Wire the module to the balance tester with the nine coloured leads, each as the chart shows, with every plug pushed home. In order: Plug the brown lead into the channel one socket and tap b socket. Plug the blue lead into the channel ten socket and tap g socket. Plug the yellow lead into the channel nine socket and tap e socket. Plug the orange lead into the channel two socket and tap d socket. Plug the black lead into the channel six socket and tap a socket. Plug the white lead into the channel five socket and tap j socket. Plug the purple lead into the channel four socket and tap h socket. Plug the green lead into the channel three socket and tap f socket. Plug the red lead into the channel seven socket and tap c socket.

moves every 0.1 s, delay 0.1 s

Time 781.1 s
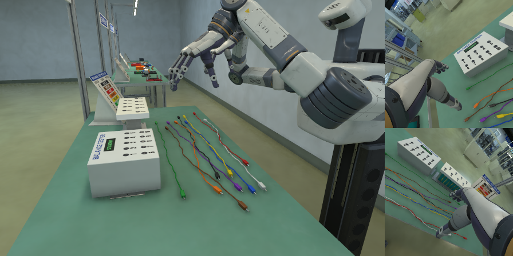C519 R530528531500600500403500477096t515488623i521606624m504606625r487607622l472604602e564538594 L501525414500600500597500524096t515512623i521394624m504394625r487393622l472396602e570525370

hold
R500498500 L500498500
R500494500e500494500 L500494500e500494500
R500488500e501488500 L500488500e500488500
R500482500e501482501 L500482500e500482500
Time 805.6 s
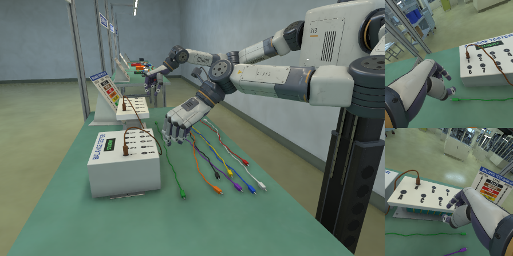C519 R454554535487597479401488507010t516529624i515564625m507544571r490541564l479539556e556522586 L489564408481597514583508556010t515471624i515435625m506457571r490459564l478460558e585518363

R540524538529491500500r500500501l500500501e527484529 L553516506474508486500m500500502e496493501
R539527537529491501500m500500502l500500501 L553518506474508486500m500500502e494498505
R539529536529491501500 L552519506474508486500e491502510
R539533535529491501500 L552522506474507485500l501501501e489505513
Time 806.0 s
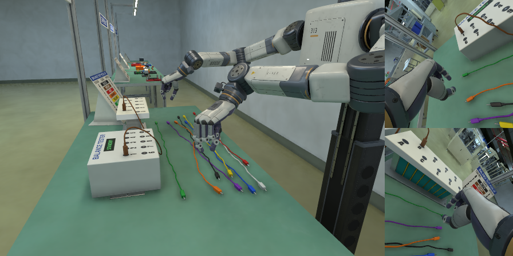C519 R470563552485597518402487488010t515529624i515564625m506544573r490540566l478539559e567516598 L512570410499598480590509543010t515471624i515435625m506457574r490460566l478460559e584516363

R537535534529491501500m500500501 L552524506474507485500e487508517
R532538531528492500500 L548528505475507486500e488513520
R527540527525493500500 L542531504477507487500e489517522
R520539520520494500500 L532533503481505490500e492519521
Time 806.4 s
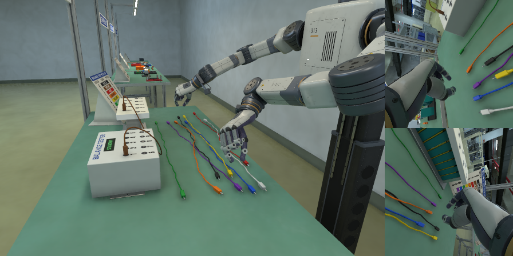C519 R483575566480585549404492474010t515529624i515564625m506544574r490540566l478539560e576513604 L531577410512586451594506533010t515471624i515435625m506457574r490460566l479461560e580519368

R512534513513496501500 L520530501487503493500e495517517
R505526507507498500500 L510524500493502496500
R500518503 L503517500
R499510500 L500510499
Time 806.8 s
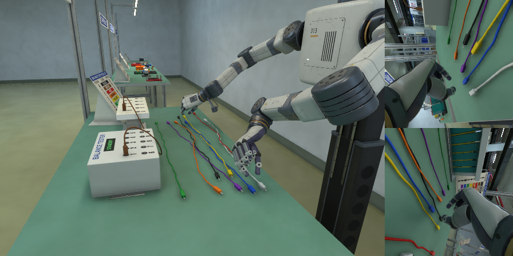C519 R490589574475570567406499466010t515529624i515564625m506544574r490540566l478539560e577518604 L543589410518570431597500526010t515471624i515435625m506457574r490460566l479461560e577526375

R499505500 L500506500
L499502500500500500500
R500500500
hold
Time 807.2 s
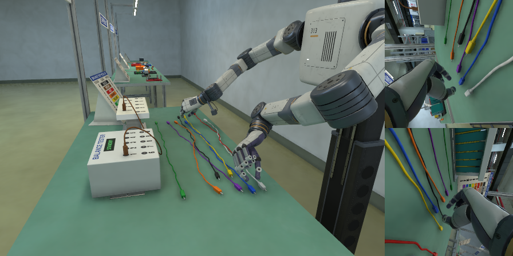C519 R490593575475570567406500466010t515529624i515564625m506544574r490540566l478539560e577519603 L543593410518569430597500525010t515471624i515435625m506457574r490460566l479461560e578527376

hold
hold
R500504497 L500502500
R501508494499501500500 L501505500
R501511492 L501507499501500500500
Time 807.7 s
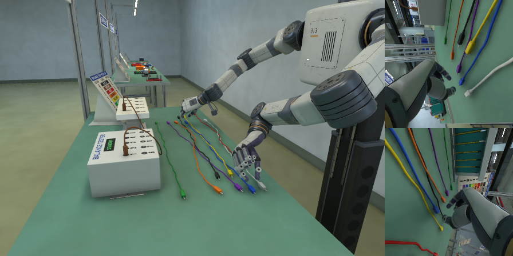C519 R490594574475570567406500466010t515529624i515564625m506544574r490540566l478539560e577520603 L543593410518569430597500525010t515471624i515435625m506457574r490460566l479461560e578527376

R501511493499501500500 L500507499
R501512495 L500507499501501500500
R501513498 L500507500501501501500
R500512500 L500510499
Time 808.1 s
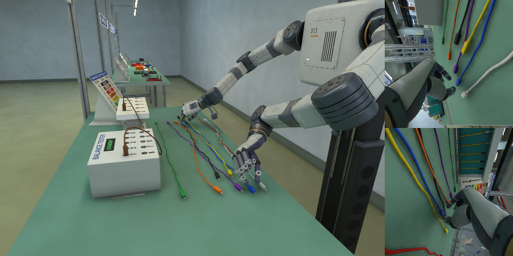C519 R491598572476571567406500467010t515529624i515564625m506544574r490540566l478539560e576523601 L543596410518570431597500524010t515471624i515435625m506457574r490460566l479461560e578528376

R500509501 L500512499
R500504506 L500511500
R499501510t500504500i500496500 L500508501t499495500i500504500
R499501511501500500500 L500505501499500499500
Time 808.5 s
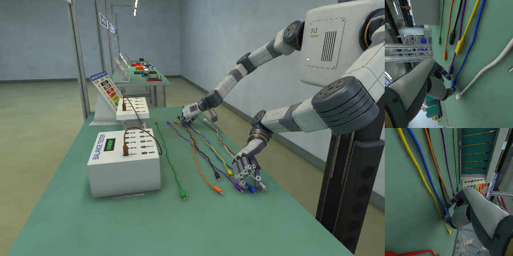C519 R491601572476571567406500467010t515529624i515564625m506544574r490540566l478539560e576525600 L543600410517571431597501525010t515471624i515436625m506457574r490460566l479461560e579530377

R499502505502500501500i500496500 L500502501498500499500t500496500i500504500
Rt500503500i501495500 Lt500496500i500505500
Rt500503500 Lt500496500
Rt501504500i501495500 Li500505500
